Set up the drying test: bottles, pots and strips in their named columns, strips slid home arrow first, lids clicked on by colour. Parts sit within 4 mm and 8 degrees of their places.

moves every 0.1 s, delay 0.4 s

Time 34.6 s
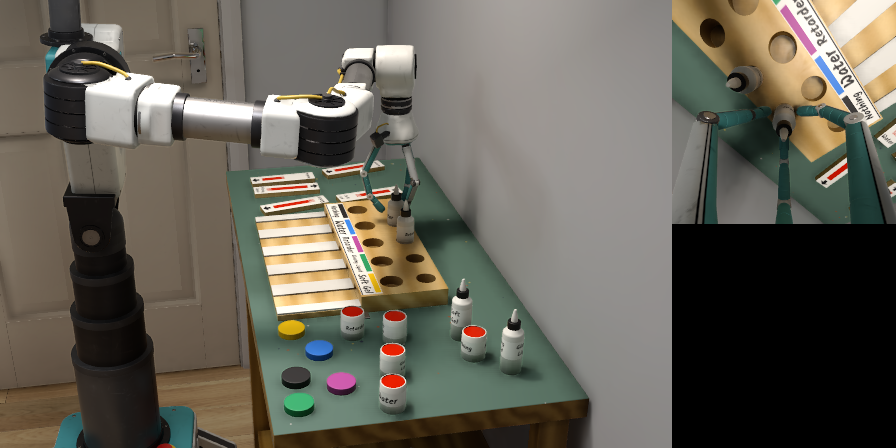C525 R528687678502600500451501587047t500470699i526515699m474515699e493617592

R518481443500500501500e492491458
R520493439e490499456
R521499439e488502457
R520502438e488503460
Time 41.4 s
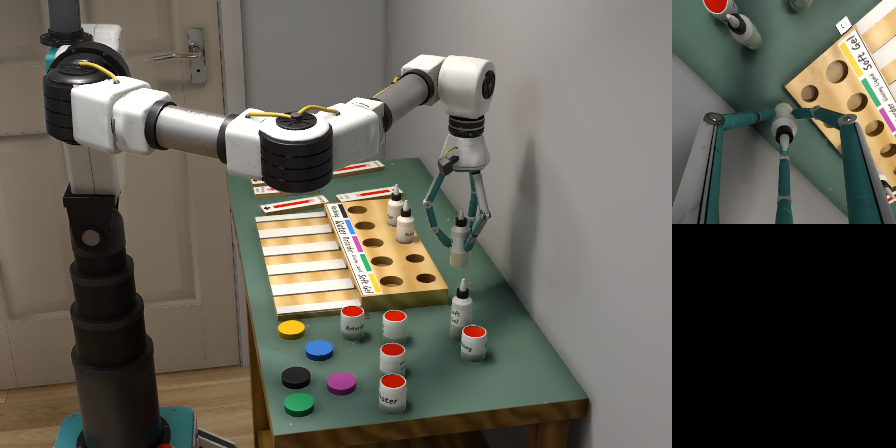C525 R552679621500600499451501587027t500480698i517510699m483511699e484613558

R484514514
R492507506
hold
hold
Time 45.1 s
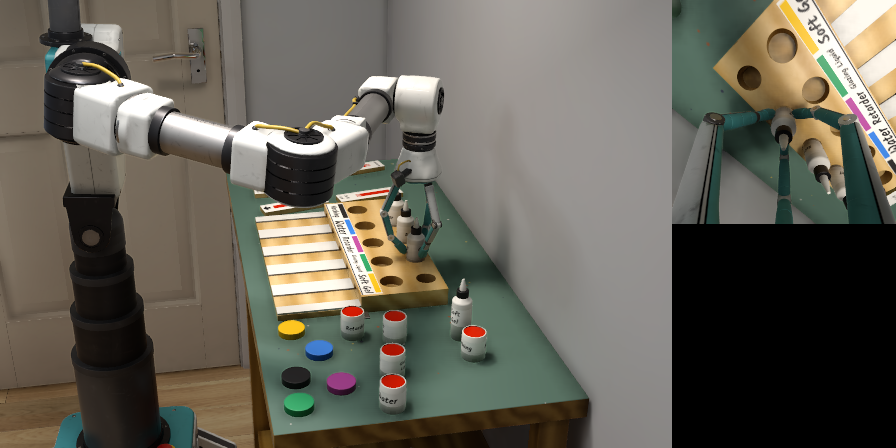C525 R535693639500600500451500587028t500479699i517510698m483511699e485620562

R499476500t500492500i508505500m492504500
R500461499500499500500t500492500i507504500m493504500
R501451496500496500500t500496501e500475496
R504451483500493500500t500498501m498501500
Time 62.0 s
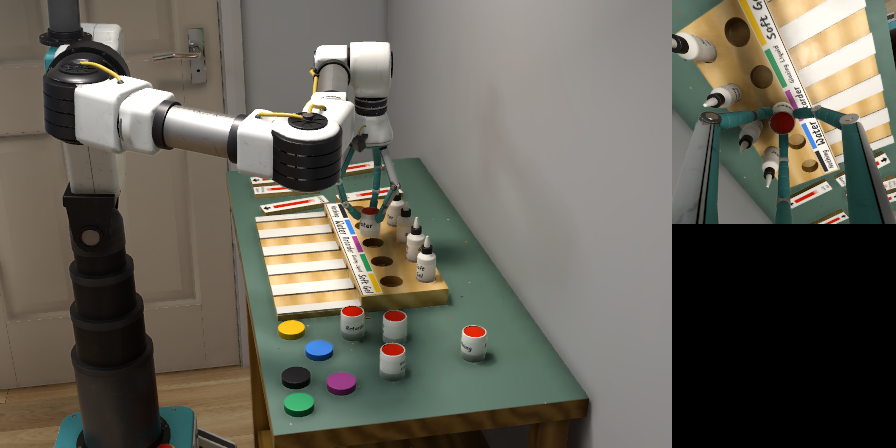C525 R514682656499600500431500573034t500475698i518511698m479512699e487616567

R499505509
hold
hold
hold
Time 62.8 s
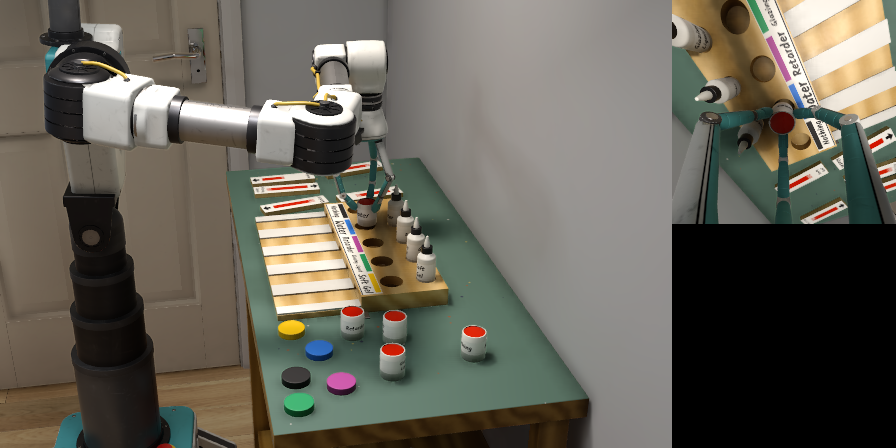C525 R513686675500600500431500573034t500475698i518511699m479511699e492618586

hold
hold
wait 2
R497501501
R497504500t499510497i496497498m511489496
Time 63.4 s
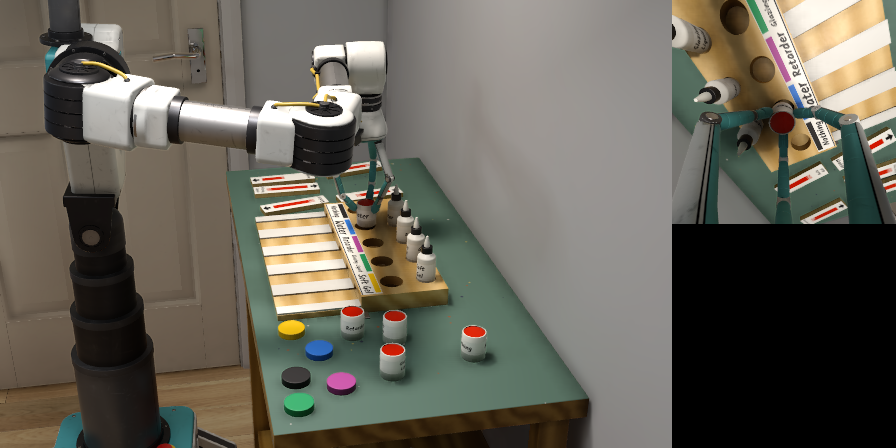C525 R513687675500600500431500573034t500475699i518511699m479511699e492618586

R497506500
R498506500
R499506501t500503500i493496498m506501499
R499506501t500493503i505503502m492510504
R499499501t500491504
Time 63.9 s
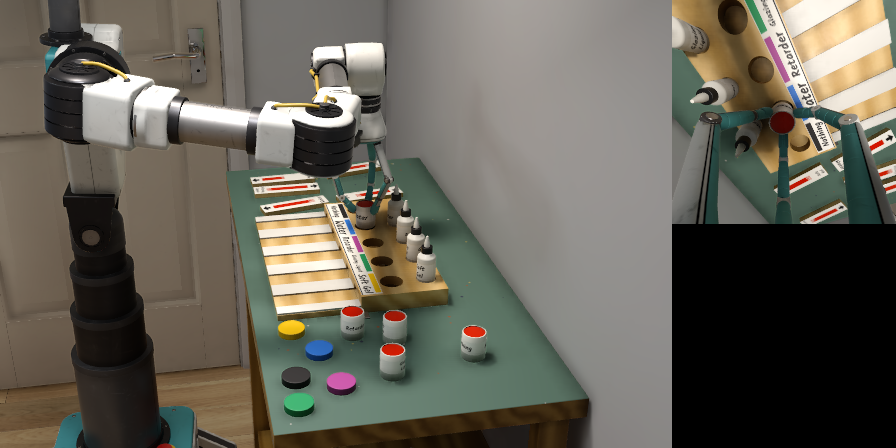C525 R512687675500600500431500573034t500475699i519511699m479511699e492619586

Rt500490505i507505503m491507504
Rt500490504i503502501m492506503
Rt500492502i500501500m497502501
Rt500492502i499499500
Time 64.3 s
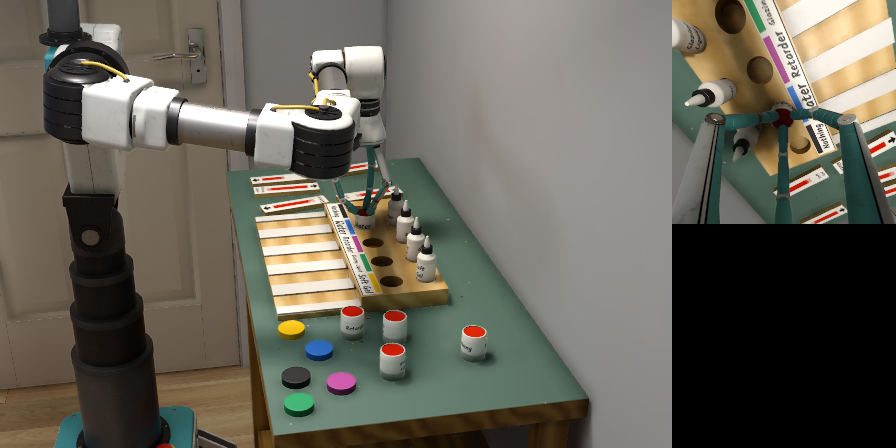C525 R512689675500600500431500573019t500484696i516509698m488506696e492620586

Rm501499500
Rt500498501
Rt500500501
Rt500502500
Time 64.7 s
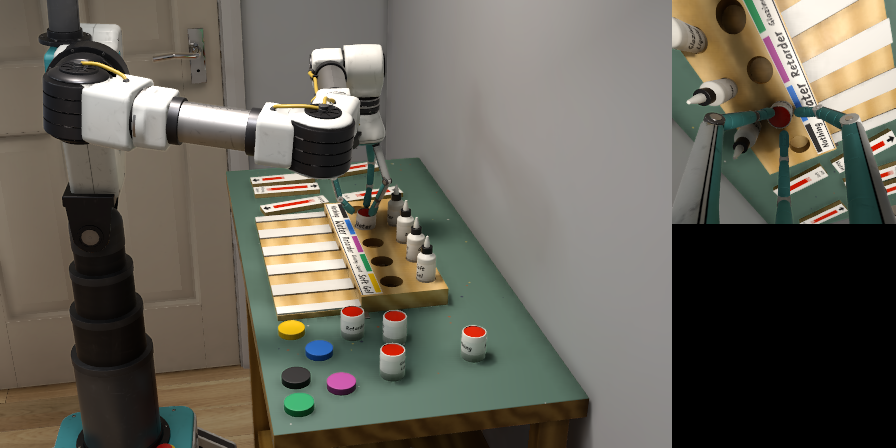C525 R512688675500600500431500573036t500475700i521512700m479512700e492619586

Rt500501500i502501500m498501500
R499498501t500495499i507504500m493504500
R499496501t500488499i511507500m488507500
R499493501t500486498i510506499
R499491501t500494499
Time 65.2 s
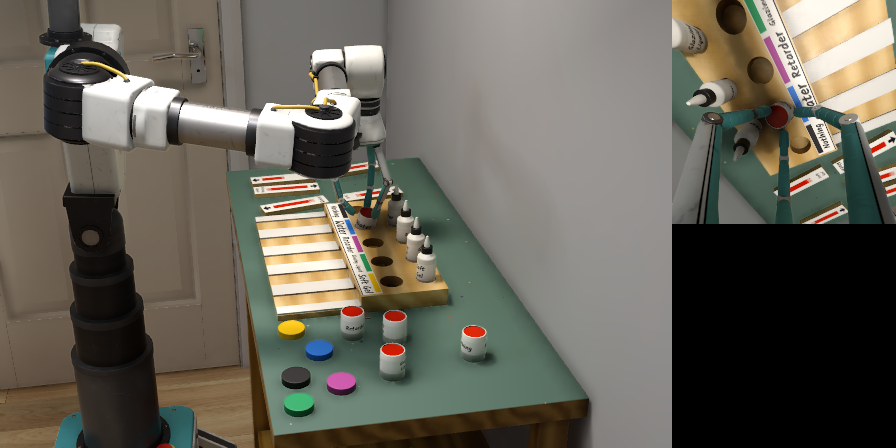C525 R512689675500600500431500573037t500472701i520511700m480512700e492619586

R498492501t500501500
hold
Rt500502500
hold
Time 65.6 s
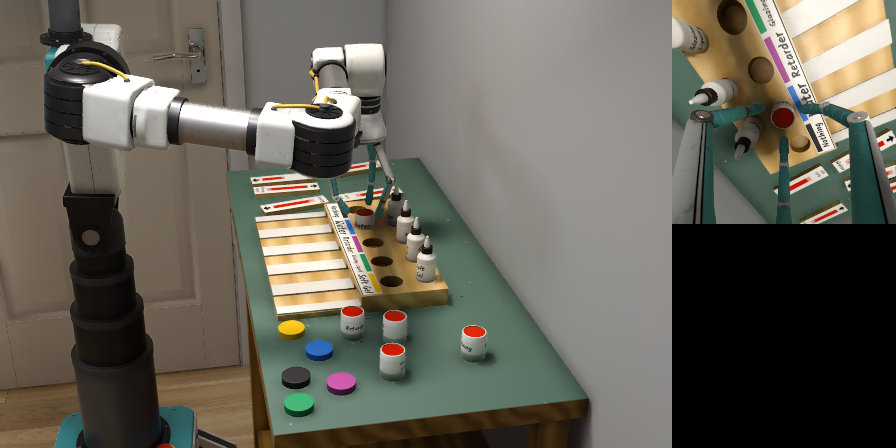C525 R512687675500600500431500573062t500459700i531518699m469518700e492619586

hold
R499489491t500503499i498499500m503498499
R498481479t500507499i492496499m509495498
R497481462t500502500i498499500m503498499
R495488449t500499501i501501501m498501501
R495496441i504502501m495503501
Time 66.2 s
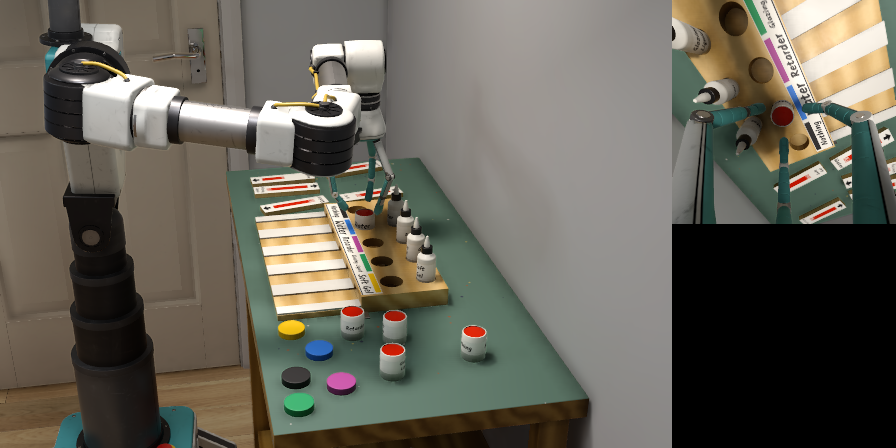C525 R512686675500600500431500573062t500462700i532519699m468519700e492618586

R495501439t500498500e479499442
R495504439
R495505440
R495505440
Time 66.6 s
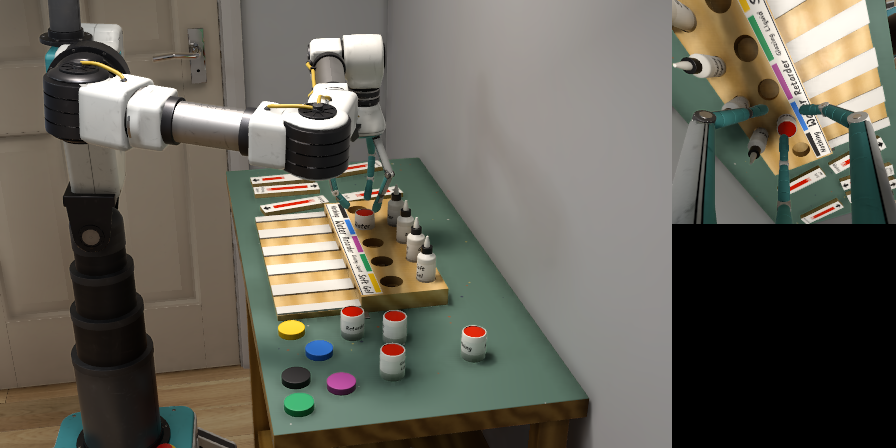C525 R511681663500600500431500573054t500466699i529517699m472516699e490616574

R495506440
R494506440
R494505440
R495505440e459496456
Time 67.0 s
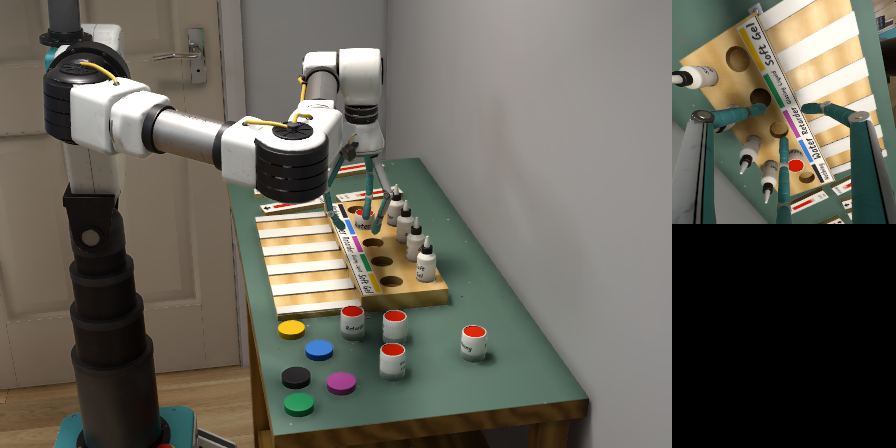C525 R510682644500600501431499573059t500464699i531518700m469518699e481616554

R495505440
R495505440
R494505441
R495504449
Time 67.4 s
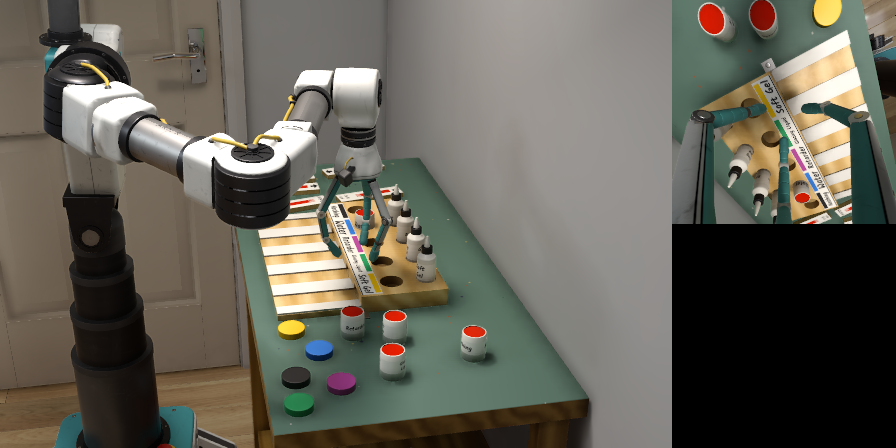C525 R508684619500600501431499573059t500464699i531518700m469518699e468617536

R496503459
R498501476
R499500490
hold
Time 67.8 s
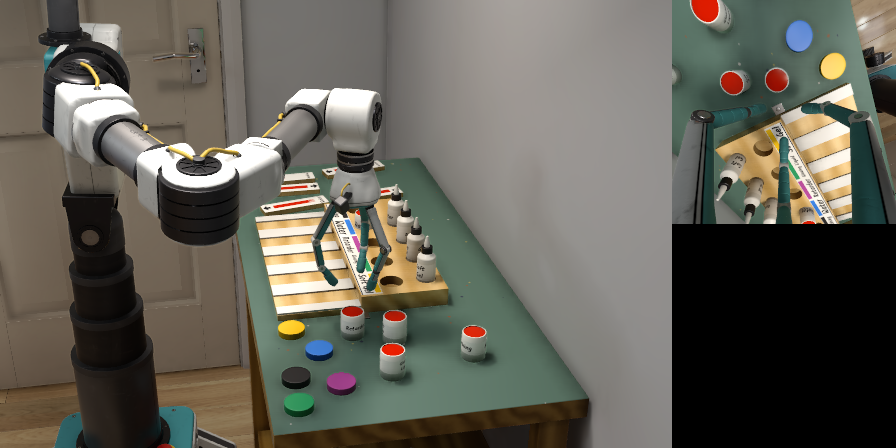C525 R506686599500600501431499573059t500464699i531518700m469518699e453615522

hold
hold
hold
R499509501
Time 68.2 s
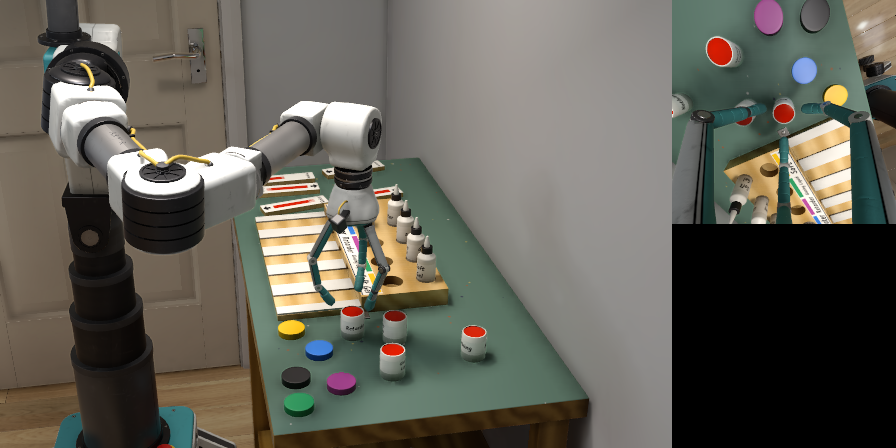C525 R505688585500600501431499573059t500464699i531518700m469518699e444615517

R499519501
R499524501
R499521501
R499512501
